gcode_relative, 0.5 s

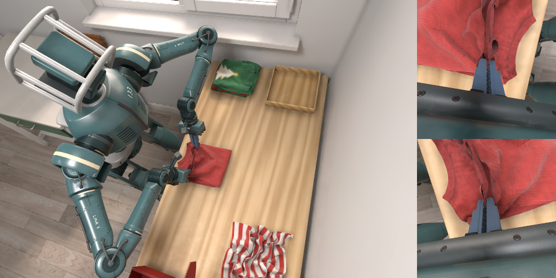R 302 -73 46, 18 44 -88, 98 -7 17, 4. L 299 61 47, 17 -44 -88, -98 2 -20, 3. Base. Camera 627 -311 1045, -25 37 -89, 94 29 -14

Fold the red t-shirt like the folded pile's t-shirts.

T1 G91 G1 X-2.8 Y-0.4 Z-1.9 A-0.1 B0.2 C0.2 S1.2
T2 G91 G1 X-2.5 Y0.4 Z-1.7 A-0.1 B0.4 C0.3 S0.9
